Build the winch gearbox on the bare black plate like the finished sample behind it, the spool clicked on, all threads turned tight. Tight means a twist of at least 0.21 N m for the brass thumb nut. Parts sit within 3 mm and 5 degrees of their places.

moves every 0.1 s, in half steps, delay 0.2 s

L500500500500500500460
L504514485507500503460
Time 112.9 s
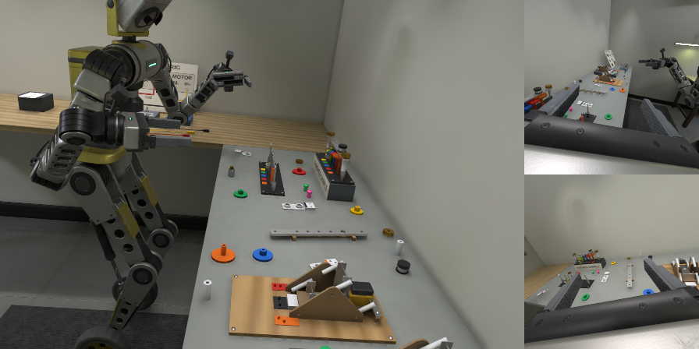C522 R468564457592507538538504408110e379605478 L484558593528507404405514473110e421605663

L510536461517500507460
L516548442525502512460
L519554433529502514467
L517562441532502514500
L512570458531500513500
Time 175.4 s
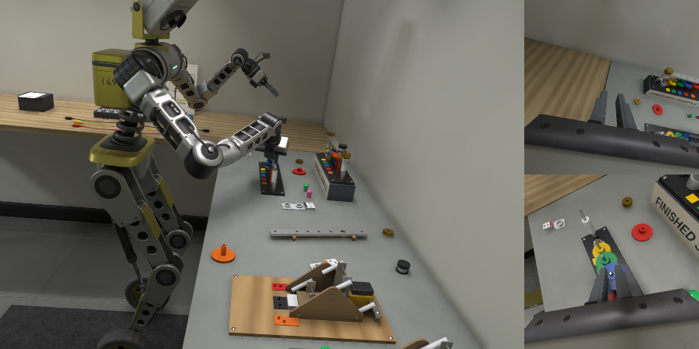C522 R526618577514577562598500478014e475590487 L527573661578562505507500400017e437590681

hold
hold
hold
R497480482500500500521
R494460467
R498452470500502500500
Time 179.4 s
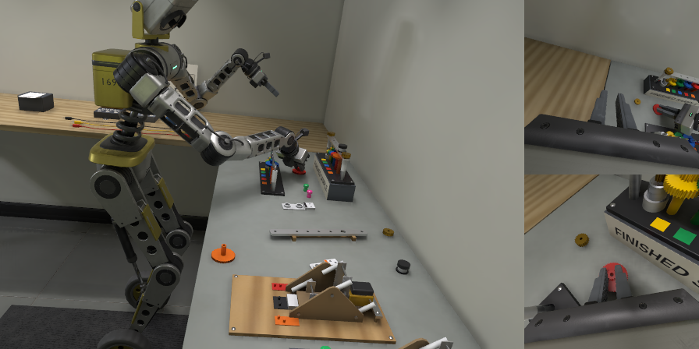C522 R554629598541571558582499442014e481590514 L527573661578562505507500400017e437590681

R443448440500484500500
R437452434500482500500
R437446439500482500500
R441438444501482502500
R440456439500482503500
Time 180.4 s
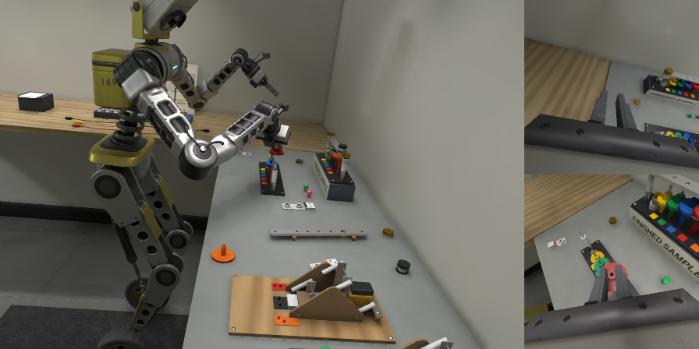C522 R527605570526571566593499465014e472588478 L527573661578562505507500400017e437590681

hold
hold
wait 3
R501506502
R501514502
R500518503
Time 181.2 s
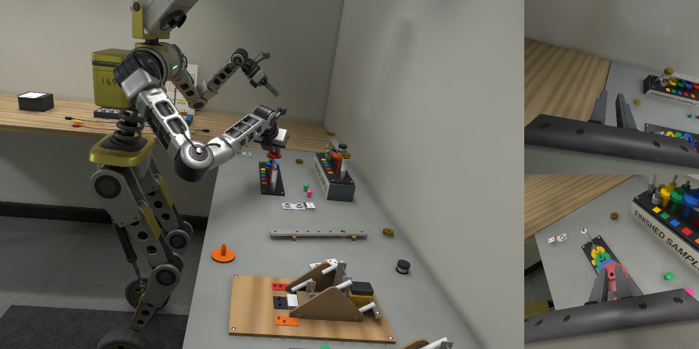C522 R526607568525570567594500465014e470588477 L527573661578562505507500400017e437590681

R500518500
R500524500
R500532500
R501530502
R500520500
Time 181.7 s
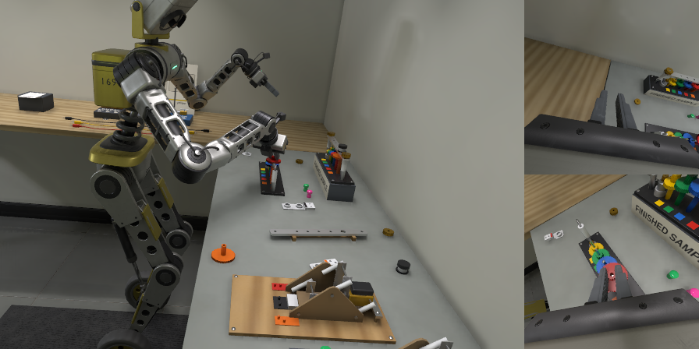C522 R526613569525570567594500465014e469590477 L527573661578562506507500400017e437590681

R500512500
hold
hold
R500500500498500501510
R500500500500500500506
hold
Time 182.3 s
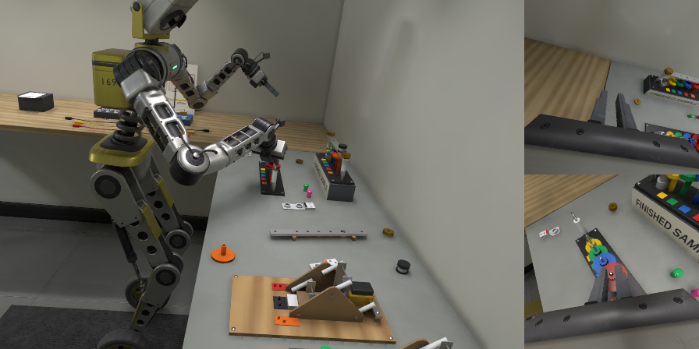C522 R526617569525570567594500465014e467591477 L527573661578562506507500400017e437590681

R500500500500500500500
hold
R500500500
hold
hold
hold
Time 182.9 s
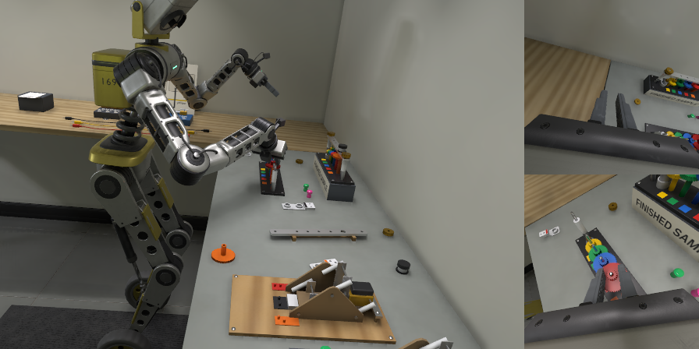C522 R526617569525571566594500465020e468591478 L527573661578562505507500400017e437590681

hold
R493482483500500500517
R487462465
R485456454500502500500
R483460448500508500500
R480460431498516501500
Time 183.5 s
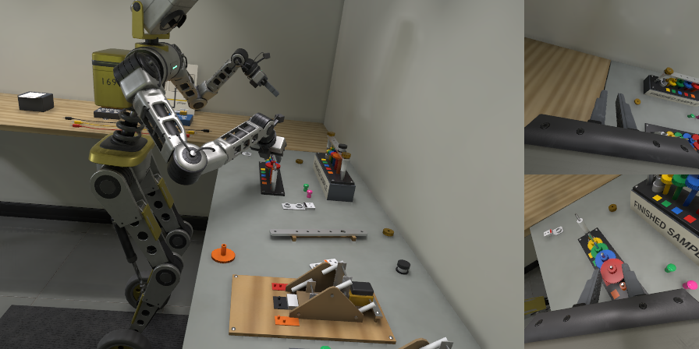C522 R524611564525570566594500465037e467589474 L527573661578562505507500400017e437590681

R477462411498524501500
R474472401498528501500
R472484398498530501500
R473494396498530501500
R472500395500530503500
